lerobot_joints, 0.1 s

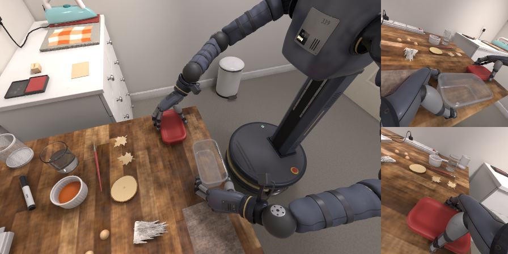R joints 54 13 -62 76 28 -60 62, 659 20 24, 5 29 -95, 100 0 5, 96, tips 16 -16 122, 21 99 126, 4 98 125, -12 96 121, -27 97 106. L joints 31 53 -39 72 124 -46 -11, 583 287 25, -6 -83 -56, -100 8 0, 76, tips 15 3 125, 24 -90 125, 6 -85 125, -10 -40 66, -22 -39 60. Torso joints 619. Camera 717 498 587, -18 -61 -77, -96 29 0
{"right_j1.pos": 54.4, "right_j2.pos": 13.4, "right_j3.pos": -62.2, "right_j4.pos": 75.8, "right_j5.pos": 27.6, "right_j6.pos": -60.2, "right_j7.pos": 62.2, "right_grip.pos": 100, "right_thumb_x.pos": 15.8, "right_thumb_y.pos": -15.8, "right_thumb_z.pos": 121.8, "right_index_x.pos": 20.7, "right_index_y.pos": 98.8, "right_index_z.pos": 125.8, "right_middle_x.pos": 4.0, "right_middle_y.pos": 98.3, "right_middle_z.pos": 125.2, "right_ring_x.pos": -12.4, "right_ring_y.pos": 96.4, "right_ring_z.pos": 121.1, "right_little_x.pos": -27.3, "right_little_y.pos": 96.8, "right_little_z.pos": 106.1, "left_j1.pos": 30.7, "left_j2.pos": 53.3, "left_j3.pos": -38.6, "left_j4.pos": 72.4, "left_j5.pos": 124.0, "left_j6.pos": -45.6, "left_j7.pos": -10.8, "left_grip.pos": 79, "left_thumb_x.pos": 15.0, "left_thumb_y.pos": 3.5, "left_thumb_z.pos": 124.6, "left_index_x.pos": 23.8, "left_index_y.pos": -89.7, "left_index_z.pos": 125.4, "left_middle_x.pos": 6.3, "left_middle_y.pos": -85.5, "left_middle_z.pos": 125.4, "left_ring_x.pos": -10.1, "left_ring_y.pos": -40.5, "left_ring_z.pos": 66.5, "left_little_x.pos": -21.6, "left_little_y.pos": -39.0, "left_little_z.pos": 59.6, "t1.pos": 619.5}

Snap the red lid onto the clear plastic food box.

{"right_j1.pos": 54.3, "right_j2.pos": 13.3, "right_j3.pos": -62.2, "right_j4.pos": 75.7, "right_j5.pos": 27.6, "right_j6.pos": -60.1, "right_j7.pos": 62.2, "right_grip.pos": 100, "right_thumb_x.pos": 14.8, "right_thumb_y.pos": -11.8, "right_thumb_z.pos": 122.8, "right_index_x.pos": 21.7, "right_index_y.pos": 98.8, "right_index_z.pos": 125.8, "right_middle_x.pos": 4.0, "right_middle_y.pos": 98.8, "right_middle_z.pos": 125.0, "right_ring_x.pos": -12.4, "right_ring_y.pos": 95.4, "right_ring_z.pos": 121.1, "right_little_x.pos": -28.3, "right_little_y.pos": 96.8, "right_little_z.pos": 106.1, "left_j1.pos": 30.7, "left_j2.pos": 53.3, "left_j3.pos": -38.7, "left_j4.pos": 72.4, "left_j5.pos": 124.0, "left_j6.pos": -45.6, "left_j7.pos": -10.8, "left_grip.pos": 60, "left_thumb_x.pos": 15.0, "left_thumb_y.pos": -13.6, "left_thumb_z.pos": 125.6, "left_index_x.pos": 22.8, "left_index_y.pos": -81.7, "left_index_z.pos": 125.4, "left_middle_x.pos": 6.3, "left_middle_y.pos": -80.5, "left_middle_z.pos": 124.4, "left_ring_x.pos": -10.1, "left_ring_y.pos": -40.5, "left_ring_z.pos": 63.5, "left_little_x.pos": -20.6, "left_little_y.pos": -39.0, "left_little_z.pos": 57.6, "t1.pos": 619.4}
